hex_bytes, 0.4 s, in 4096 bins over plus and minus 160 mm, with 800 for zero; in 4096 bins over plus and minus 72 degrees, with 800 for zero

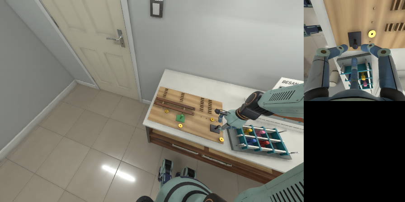R 417 578 198, 1 100 0, 79 -1 61, 39, tips 0 -27 146, 24 13 146, -23 14 146. Base. Head 19 58. Camera 1473, 0 84 54, 100 0 0

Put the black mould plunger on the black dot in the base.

840803946800800800D058008597FF7AC7D580183F7D6801800800800800800
